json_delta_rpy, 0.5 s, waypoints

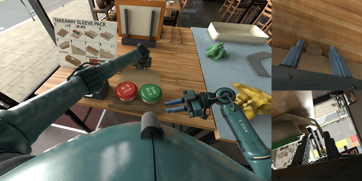R 358 -112 77, -8 90 -43, -99 -1 17, 28. L 687 34 21, 51 2 -86, 2 -100 -1, 51. Base. Head 7 52. Camera 104 8 507, 61 7 -79, 11 -99 0

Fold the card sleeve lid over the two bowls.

{"right": {"position": {"x": 1.9, "y": -21.3, "z": 10.3}, "rotation": {"roll": 0.0, "pitch": 0.2, "yaw": 0.1}}, "left": {"position": {"x": 0.8, "y": -0.5, "z": -11.9}, "rotation": {"roll": -0.1, "pitch": 0.6, "yaw": 0.0}}}
